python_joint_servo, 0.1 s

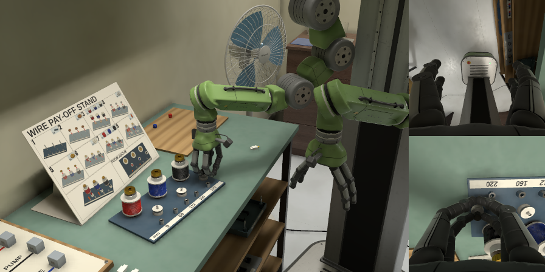R joints 25 -31 71 64 47 -130 15, 400 -346 43, 0 0 -100, 99 12 0, 0, tips 18 -7 146, 18 5 146, -18 15 146, -18 -13 147. L joints -28 -42 96 54 127 138 -115, 387 35 125, 0 0 -100, 0 -100 0, 126, tips 18 74 147, 18 -74 147, -18 -74 147, -18 74 147. Torso joints 705. Base. Camera 1255 439 748, -65 -61 -45, -67 74 -3
right.servo_j([0.437, -0.548, 1.234, 1.117, 0.824, -2.269, 0.269])
right.gripper.move(0.000)
right.move_thumb(0.018, -0.007, 0.146)
right.move_index(0.018, 0.005, 0.146)
right.move_middle(-0.018, 0.015, 0.146)
right.move_ring(-0.018, -0.013, 0.147)
left.servo_j([-0.487, -0.734, 1.680, 0.937, 2.223, 2.412, -2.002])
left.gripper.move(0.126)
left.move_thumb(0.018, 0.074, 0.147)
left.move_index(0.018, -0.074, 0.147)
left.move_middle(-0.018, -0.074, 0.147)
left.move_ring(-0.018, 0.074, 0.147)
torso.move(0.705)
base.move(0.000, 0.000, 0.000)

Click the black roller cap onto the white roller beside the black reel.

right.servo_j([0.437, -0.551, 1.242, 1.117, 0.828, -2.276, 0.274])
right.move_thumb(0.018, -0.006, 0.145)
right.move_index(0.018, 0.002, 0.144)
right.move_middle(-0.018, 0.010, 0.145)
right.move_ring(-0.018, -0.008, 0.145)
